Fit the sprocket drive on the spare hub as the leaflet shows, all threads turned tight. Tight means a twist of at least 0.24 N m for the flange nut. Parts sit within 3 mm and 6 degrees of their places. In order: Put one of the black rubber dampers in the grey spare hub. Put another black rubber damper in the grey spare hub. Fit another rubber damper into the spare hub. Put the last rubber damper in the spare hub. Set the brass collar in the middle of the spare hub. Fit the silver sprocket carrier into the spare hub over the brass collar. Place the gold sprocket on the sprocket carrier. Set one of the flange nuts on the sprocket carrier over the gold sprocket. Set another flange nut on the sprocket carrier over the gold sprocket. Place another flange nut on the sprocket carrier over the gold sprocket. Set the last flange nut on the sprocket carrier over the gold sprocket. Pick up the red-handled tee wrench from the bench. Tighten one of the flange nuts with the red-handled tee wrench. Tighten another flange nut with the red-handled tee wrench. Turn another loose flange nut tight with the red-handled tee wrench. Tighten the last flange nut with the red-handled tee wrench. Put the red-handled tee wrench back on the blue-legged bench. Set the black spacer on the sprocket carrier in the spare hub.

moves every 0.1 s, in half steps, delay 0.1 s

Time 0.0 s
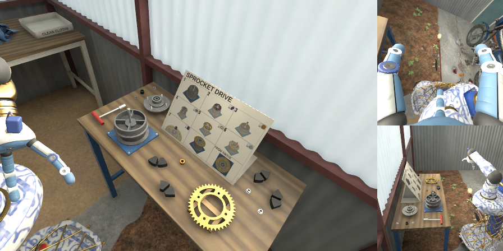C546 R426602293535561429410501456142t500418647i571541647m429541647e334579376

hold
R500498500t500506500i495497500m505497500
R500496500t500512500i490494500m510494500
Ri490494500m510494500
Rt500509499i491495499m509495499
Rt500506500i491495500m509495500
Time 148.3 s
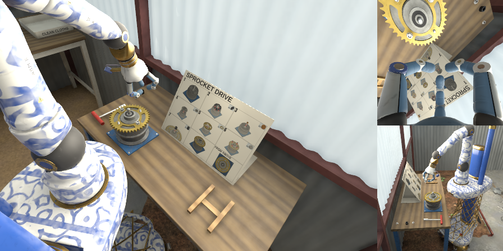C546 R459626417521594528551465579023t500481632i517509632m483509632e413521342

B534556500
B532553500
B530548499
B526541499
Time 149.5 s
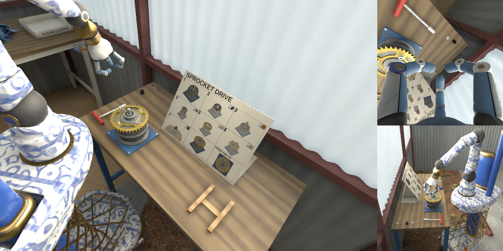C546 R427626445522593529551464578023t500481632i517509632m483509632e383521367

B502504500
B503505500
B503506500
B504506500
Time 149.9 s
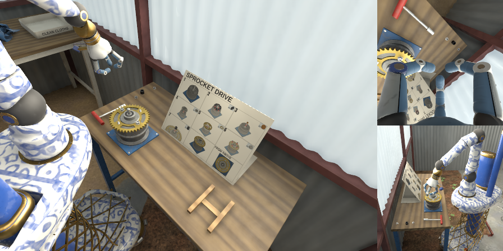C546 R425625446522593529551464578023t500481632i517509632m483509632e381521369

B504507500
B505507500
B505508500
B505508500
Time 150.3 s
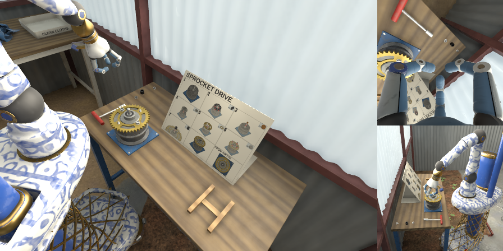C546 R423626449522593529551464578023t500481632i517509632m483509632e379521371

B505509499
B505509499
B506509500
B506509500
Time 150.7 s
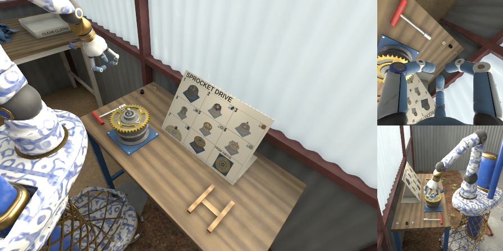C546 R420626451522593529551464578023t500481632i517509632m483509632e375521374

B506509500
B505509500
B505509500
B506510500
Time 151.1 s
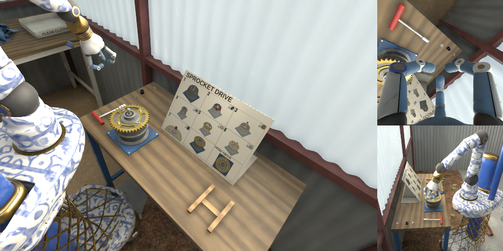C546 R416626454522593529551464578023t500481632i517509632m483509632e372521377

B506510500
B506509500
B505508500
B505508500
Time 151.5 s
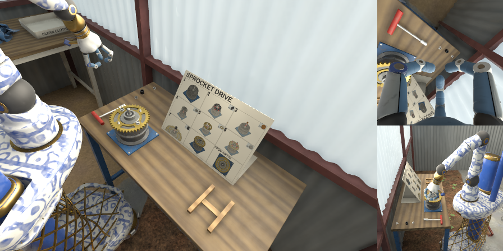C546 R413625457522593529551464578023t500481632i517509632m483509632e368521380

B505508500
B504507500
B504506500
B504506500
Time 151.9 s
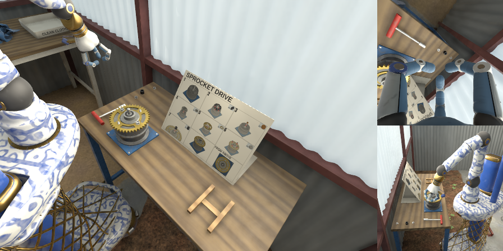C546 R410626460522593529551464578023t500481632i517509632m483509632e366521382

B504505500
B503504500
B502504500
B501504500
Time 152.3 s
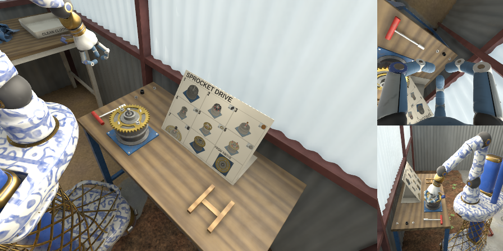C546 R408626461522593529551464578023t500481632i517509632m483509632e364521384

hold
B501501500
hold
hold
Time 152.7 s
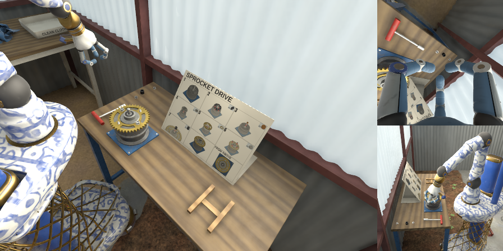C546 R407625462522593529551464578023t500481632i517509632m483509632e363521384

hold
hold
hold
hold
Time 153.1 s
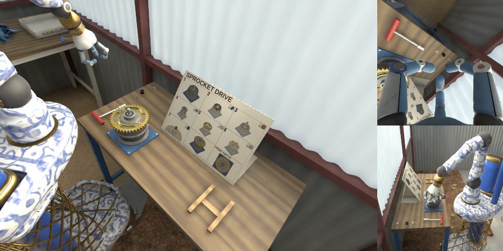C546 R407626462522593529551464578023t500481632i517509632m483509632e363521384

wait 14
R500482500
R504468503
R518472513504502501500
R539488522508504499500
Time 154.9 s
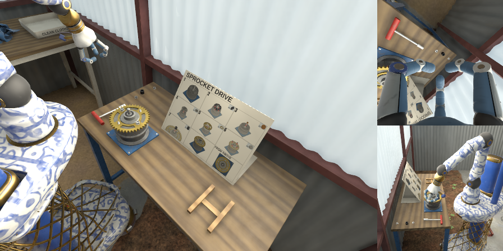C546 R408621462522593529551464578023t500481632i517509632m483509632e362521383

R545510523510504498500e575496501
R537524520513504496500e611498487
R533528521515504496500
R531530523517502497500
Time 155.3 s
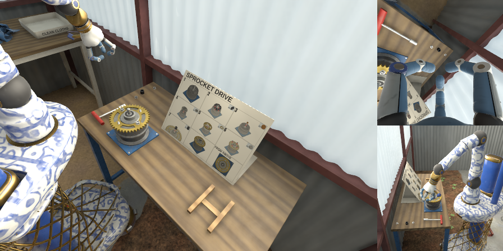C546 R416624467524590535553457573023t500481632i517509632m483509632e382521382

R533540525515502494500
R549554534513506496500
R566570543510506498500e590536562
R578582548504508501500e620558561
